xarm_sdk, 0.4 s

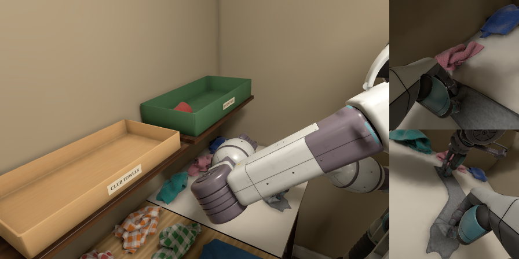R 352 -44 814, 3 -1 -100, 92 -38 3, 0, tips 22 49 152, 30 69 154, 6 70 153. L 620 -32 805, 3 0 -100, -100 0 -3, 16, tips 22 -39 154, 30 -75 155, 6 -75 155. Base. Camera 81 824 1518, 57 -71 -41, -79 -61 -5
right.set_servo_cartesian([352.4, -44.5, 813.6, 178.5, -0.1, 67.5])
right.set_gripper_position(1)
right.move_thumb(21.8, 49.0, 151.7)
right.move_index(29.6, 68.7, 153.7)
right.move_middle(6.0, 70.2, 153.1)
left.set_servo_cartesian([619.6, -32.0, 804.8, -178.1, 0.3, -90.2])
left.set_gripper_position(115)
left.move_thumb(21.5, -39.0, 153.6)
left.move_index(29.7, -75.4, 154.6)
left.move_middle(6.1, -75.4, 154.6)
base.move(0.0, 0.0, 0.0)

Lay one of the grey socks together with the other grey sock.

right.set_gripper_position(0)
right.move_thumb(22.4, 58.1, 148.7)
right.move_index(29.9, 62.1, 151.5)
right.move_middle(6.1, 68.5, 152.4)
left.set_servo_cartesian([624.8, -30.4, 803.5, -178.1, 0.3, -90.3])
left.set_gripper_position(221)
left.move_thumb(21.5, -31.6, 153.6)
left.move_index(29.7, -83.4, 154.8)
left.move_middle(6.1, -79.8, 154.3)
